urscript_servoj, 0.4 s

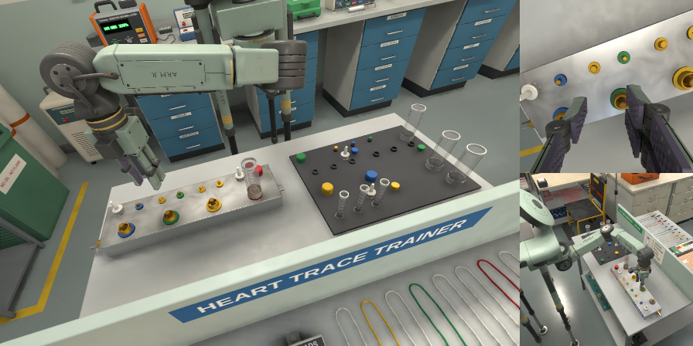R joints -3 108 79 88 72 101 111, 607 -369 160, 0 -1 -100, 34 94 0, 39. Torso joints 605. Base. Camera 1040 -175 521, -69 11 -71, 26 96 -11
servoj([-0.0489, 1.8932, 1.3734, 1.5341, 1.2492, 1.7644, 1.9393])
rq_move(172)
set_torso([0.605])
set_base([0.000, 0.000, 0.0000])

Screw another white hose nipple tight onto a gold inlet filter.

servoj([-0.2170, 1.9253, 1.3398, 1.6336, 1.1999, 1.7646, 1.6864])
set_base([0.000, 0.000, 0.0001])
